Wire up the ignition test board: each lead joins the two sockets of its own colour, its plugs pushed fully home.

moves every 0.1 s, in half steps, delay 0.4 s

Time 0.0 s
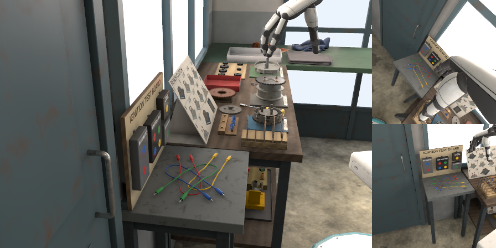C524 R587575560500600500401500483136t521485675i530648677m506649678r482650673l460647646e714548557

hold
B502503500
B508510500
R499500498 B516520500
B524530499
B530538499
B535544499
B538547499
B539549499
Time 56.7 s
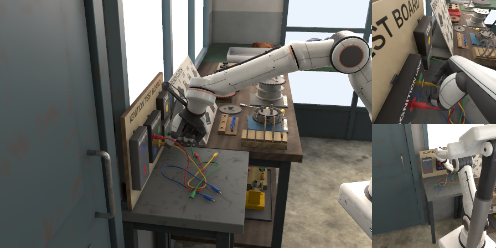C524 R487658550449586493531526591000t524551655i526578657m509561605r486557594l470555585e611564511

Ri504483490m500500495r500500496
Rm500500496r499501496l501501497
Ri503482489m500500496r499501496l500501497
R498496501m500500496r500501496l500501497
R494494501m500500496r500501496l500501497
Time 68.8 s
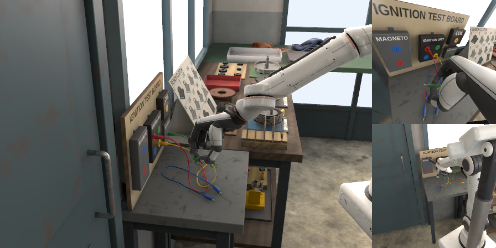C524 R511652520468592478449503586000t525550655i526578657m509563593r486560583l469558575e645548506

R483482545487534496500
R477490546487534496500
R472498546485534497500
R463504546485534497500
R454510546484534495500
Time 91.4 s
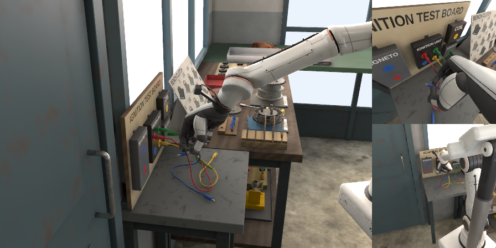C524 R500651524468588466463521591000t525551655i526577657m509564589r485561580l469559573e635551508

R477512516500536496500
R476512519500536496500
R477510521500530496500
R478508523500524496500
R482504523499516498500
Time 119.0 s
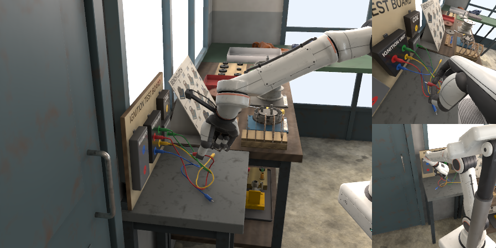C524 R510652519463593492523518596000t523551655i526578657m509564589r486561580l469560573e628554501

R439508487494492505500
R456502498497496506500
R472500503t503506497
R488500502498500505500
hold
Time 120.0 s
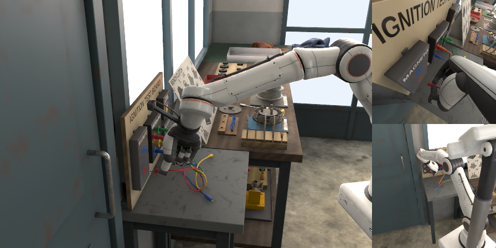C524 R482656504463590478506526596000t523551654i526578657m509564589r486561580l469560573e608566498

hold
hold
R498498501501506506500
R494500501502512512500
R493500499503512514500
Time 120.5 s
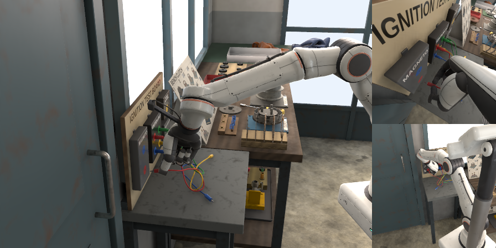C524 R482656504463590478506526596000t523551654i526578657m509564589r486561580l469560573e608566498

R491500500502512512500
R492500502502508508500
R492500502
R494498501
R495498503
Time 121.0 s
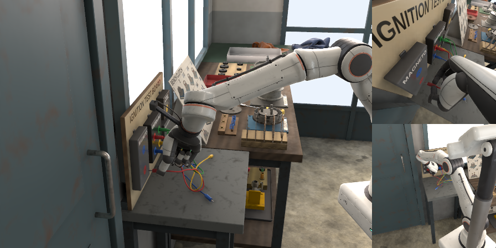C524 R480657504455588482510525596000t523551654i526578657m509564589r486561580l469560573e609566497

R495496503
R496496502
hold
hold
hold
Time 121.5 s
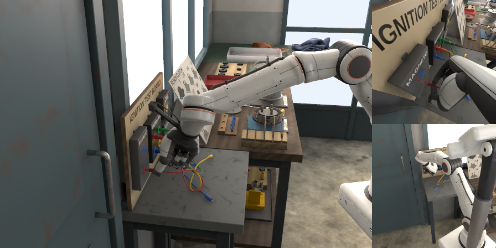C524 R478657505452586484513525596000t523551654i526578657m509564589r486561580l469560573e607567497

R502500499499500503500t504511496i502489495m500500501r500500501l501499501
R502502499500502504500t505517492i504484491
R500500500t505519490i504481489
R497496499501500502500i501480487r500500499
R493492495t503517491i494479485m500500499l500501499
R495500498
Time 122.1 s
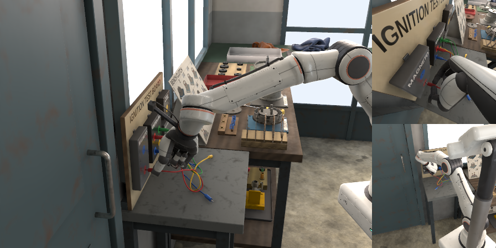C524 R477657505451586484513525596000t523551654i526578657m509564590r486561580l469559573e607567497

R495500503t506517491i504481487r499501499
R492498502
hold
hold
hold
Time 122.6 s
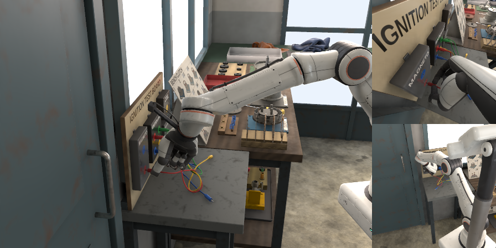C524 R476657505450585485513525596000t523553653i526578657m509564590r486561580l469559573e607568497

R496498500t503509496i501489494
Rt499500500i500499500
Rt500499500i500501500
R500498500500502500500t501498500i501502500
R508500498500510500500t501498500i500502499
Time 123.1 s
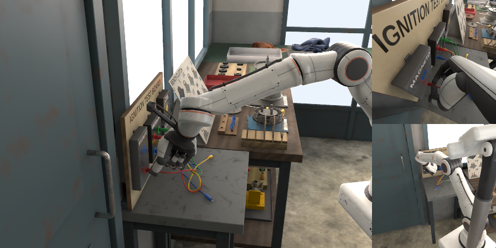C524 R475657505450585485513525596000t523553653i527578657m509564589r485561580l468560572e606568497

R514502497499518498500t501497500i500502500
R519502497497524499500i500503500
R516502496497524499500i500502500
R508500498499514498500t500501500i499503499m500499504r500499502l500499502
R503500501t501501501m500498509r500500505l501497507
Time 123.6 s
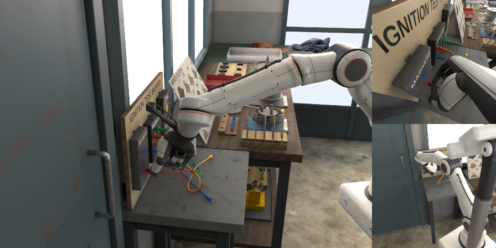C524 R475657505449585486516525595000t523551653i527581657m509564589r485561580l468560572e606569496

Ri499501500m500497511r500499506l501498505
Rt501500501m500499510r500499504l501498507
Rm500500507r501496506l501499506
Rm500500503
Rt500505500i500494499m499501503r500498507l501499504
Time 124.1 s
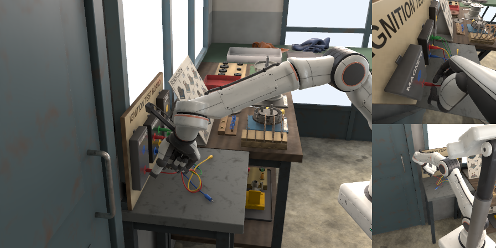C524 R478658504449586493531526592003t523549654i526585657m509563593r485560582l468558575e603571494

hold
Ri500495500
Rt500499500i500495500
hold
Rt501501499i501497498
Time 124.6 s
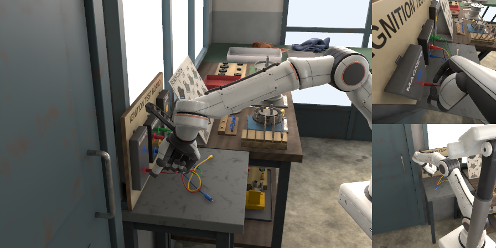C524 R478658505449586493531526592001t524550654i526584657m509561604r486557591l469556584e603571494

Rt502510496i502491495m500500497r500501497l501501497
Rt502516493i503486492m500500495r500500496l501501496
Rt503518491i503484490r500500496
Rt503520490i503483490m500500495r500500496l501501496
Ri503483490m500500496r500500496
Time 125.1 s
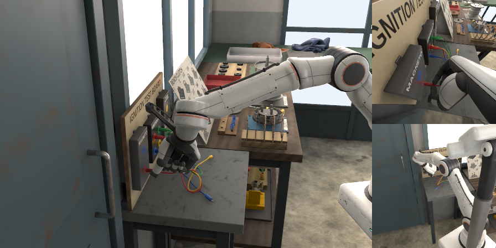C524 R478658505449586493531526592000t524552654i526578657m509562605r486557594l470555585e604571494

Rm500500496r500501496l501501497
Rt504520489m500500496r500501496l500501497
R499498503t504521489m500500496r500501496l500501497
R496496502m500500496r500501496l500501497
R492496502i504483490m500500496r500501496l500501497
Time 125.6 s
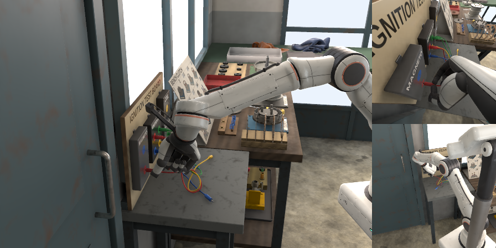C524 R478658504449586493531526592000t523554655i527576656m509562598r486557588l470557579e604571494

R488494502
R484496504m500501497r499502498l500501498
R484496504
R485496501
R483496502i504482490m500501500r500502499
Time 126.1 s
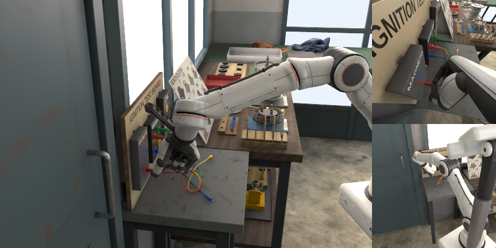C524 R478658504449586493531526592000t522555655i526576656m509562592r486558582l469559575e603571494

hold
hold
R483494502
hold
hold
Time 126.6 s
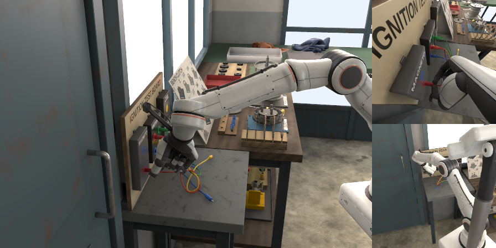C524 R476658504449586493532526591000t521556654i526577656m509563589r486561580l469560573e601573494

R494496501t505515492i503485492m500501499l500500499
R503498501t505511495i502489495
R504498500t504508496i501492497
R506498499t503507497i501494498
Rt503505497i501495498
Ri501496498m500500501
Rt502504498i500496499m500499502r500500501l501499501
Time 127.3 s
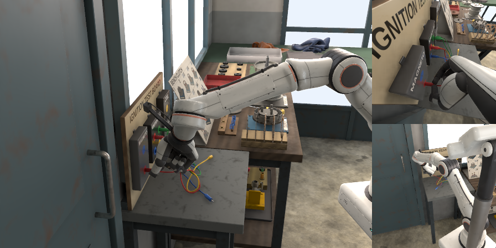C524 R477658504449586493531526591000t522556655i527576656m509564588r486561579l468560572e602572494

Ri500497499m500499503r500499502l501499502
Rt501504498
Rt501500498i500502499m500498504r500498503l501499504
Rt501492501i499509500m500500506r500499505l501499505
Rt501488500i498514500m500499512r500497510l501497509
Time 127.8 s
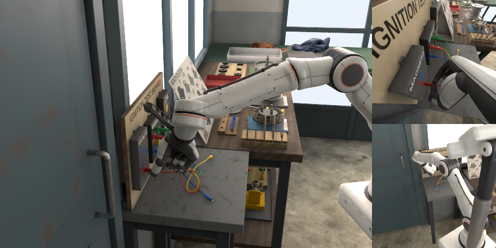C524 R477658504449586493531526592000t523554655i526577656m509564589r486561579l468559572e603571494

Rt500488501i498513501
Rt500493500m500499507r500499507l501499505
Rt500497499m500500503r500500503l501500503
Rm500500502r500500502
Rl500500501
